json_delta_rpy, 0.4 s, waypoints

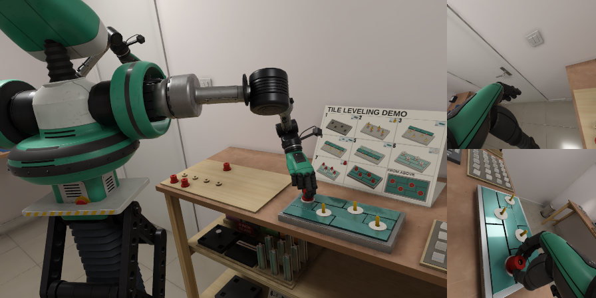R 222 -598 913, 0 0 -100, -94 -34 0, 19, tips 14 30 124, 24 65 125, 6 62 125, -10 40 60, -21 40 54. L 548 61 1295, 0 0 -100, -100 0 0, 96, tips 15 12 123, 21 -106 124, 4 -106 125, -13 -107 122, -28 -104 102. Base. Camera -705 -555 1412, 92 21 -33, 18 -97 -13

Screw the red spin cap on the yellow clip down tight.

{"right": {"position": {"x": 2.4, "y": -0.8, "z": -1.6}, "rotation": {"roll": 0.2, "pitch": 0.1, "yaw": -57.0}, "grip": 0.04, "thumb": {"thumb_x": 3.9, "thumb_y": 19.3, "thumb_z": -6.3}, "index": {"index_x": -1.1, "index_y": -9.7, "index_z": -3.1}, "middle": {"middle_x": 0.0, "middle_y": -7.9, "middle_z": -3.0}, "ring": {"ring_x": 0.0, "ring_y": 1.1, "ring_z": -3.7}, "little": {"little_x": -0.1, "little_y": 1.2, "little_z": -2.7}}, "left": {"position": {"x": 0.3, "y": -0.6, "z": 0.2}}, "base": {"forward": 0.2, "left": 0.1, "turn_left": 0.0}}
